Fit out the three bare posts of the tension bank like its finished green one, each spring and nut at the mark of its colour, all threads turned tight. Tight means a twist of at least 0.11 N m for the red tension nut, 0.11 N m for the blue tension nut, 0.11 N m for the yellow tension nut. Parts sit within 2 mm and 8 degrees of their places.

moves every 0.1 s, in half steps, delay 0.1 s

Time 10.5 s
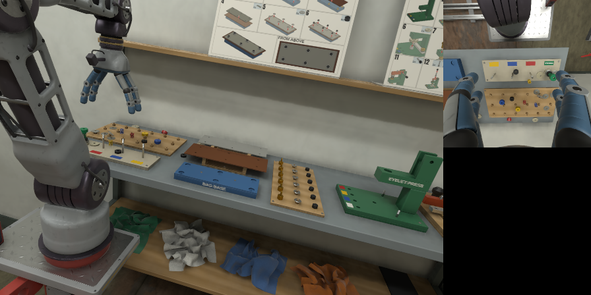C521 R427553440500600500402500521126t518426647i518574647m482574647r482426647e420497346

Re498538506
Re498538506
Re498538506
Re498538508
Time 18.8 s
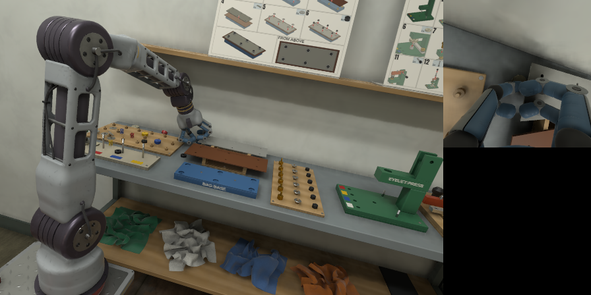C521 R490593495539587530591459503000t500504645i518511608m482511608r482489608e426514394

R482502496t499492504
R480502496t499491504
R480504496
R481504494t499491503
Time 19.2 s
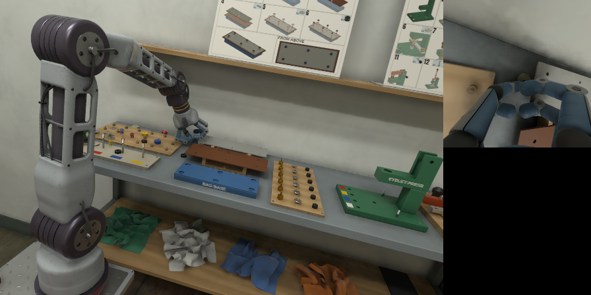C521 R486593494539587530591459503000t500503646i518511608m482511608r482489608e425514392

R483504494t500490504
R489502496t500496501
hold
R498496499
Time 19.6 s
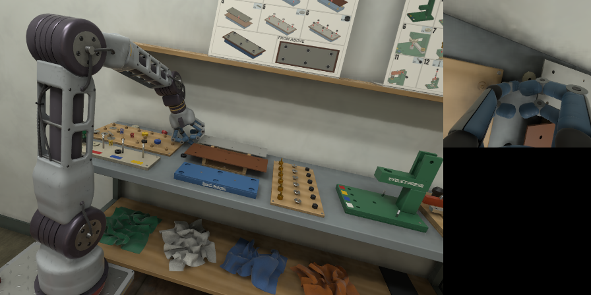C521 R484593494539587530591459503000t500499647i518511608m482511608r482489608e425513391

R500486500t500497501
R499478502
R500474500t500503499
R500480500t500504499
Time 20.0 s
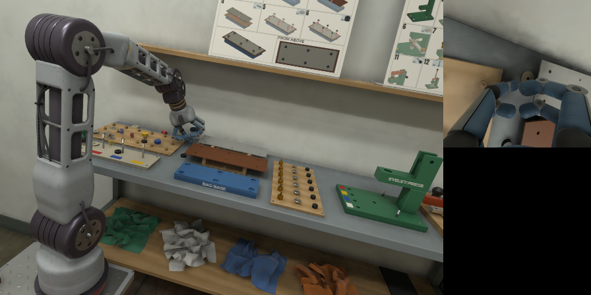C521 R484590494538587530591459503000t500496648i518511608m482511608r482489608e424513390

hold
Rt500502499
hold
hold
R506504502496494507500
